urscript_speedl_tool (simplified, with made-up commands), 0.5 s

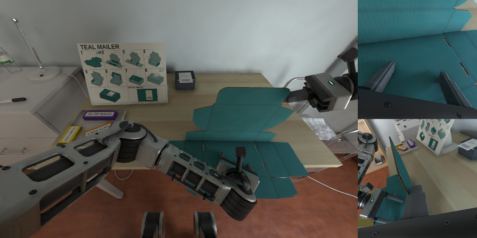R 309 248 307, -87 44 21, 24 0 97, 0. L 209 457 200, 38 62 69, 87 0 -49, 84. Base. Head 0 48. Camera 1215, 0 74 67, 100 0 0

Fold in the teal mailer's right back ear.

right: speedl(in_tool([-0.087, 0.225, -0.022, -0.21, 0.00, 0.09]), a=5)
right: rq_move(255)
left: speedl(in_tool([0.000, 0.000, 0.000, 0.00, 0.00, 0.00]), a=5)
left: rq_move(61)
set_base([0.000, 0.000, 0.000])
set_head([0.00, 0.00])
